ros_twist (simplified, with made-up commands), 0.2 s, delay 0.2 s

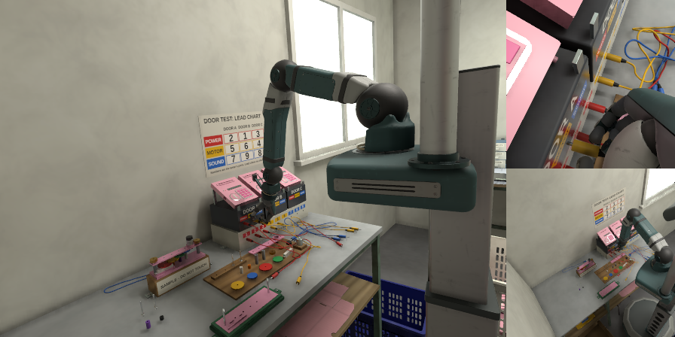R 571 -122 107, 57 44 -70, -19 -75 -63, 10, tips 17 29 106, 18 65 108, 6 43 75. Camera -76 733 527, 58 -79 -18, -81 -57 -10

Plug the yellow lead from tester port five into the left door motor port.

twist: {linear: {x: 0.000, y: 0.002, z: -0.005}, angular: {x: 0.00, y: 0.00, z: 0.00}}
gripper: {position: 0.002}
thumb: {thumb_x: 0.000, thumb_y: 0.000, thumb_z: 0.000}
index: {index_x: 0.002, index_y: -0.010, index_z: 0.001}
middle: {middle_x: 0.000, middle_y: 0.000, middle_z: 0.000}
